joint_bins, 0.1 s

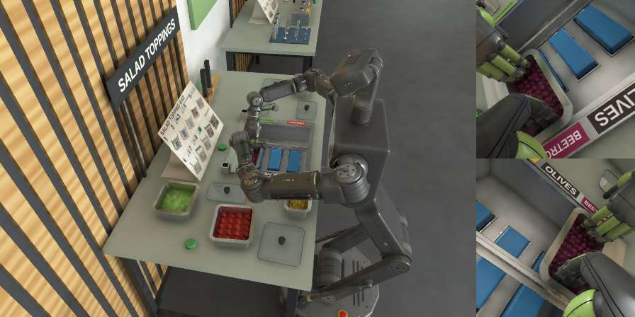R joints 59 62 -71 93 92 -72 -64, 435 -331 859, 1 -31 -95, 1 95 -31, 79, tips 15 -4 125, 21 89 127, 4 89 126, -12 97 122, -28 98 106. L joints 70 -2 -86 68 76 -69 -22, 438 -124 857, 0 30 -95, 1 95 30, 78, tips 15 4 124, 21 -89 126, 4 -89 125, -12 -97 122, -27 -98 106. Torso joints 449. Base. Camera 174 1002 2019, 19 -70 -68, -98 -22 -5

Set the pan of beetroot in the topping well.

128 127 129 131 127 128 131 224 128 128 128 128 130 128 128 130 128 128 128 128 128 128 128 129 123 129 124 128 127 128 233 128 128 128 128 127 128 128 125 129 128 127 127 129 129 129 128 128 128 128
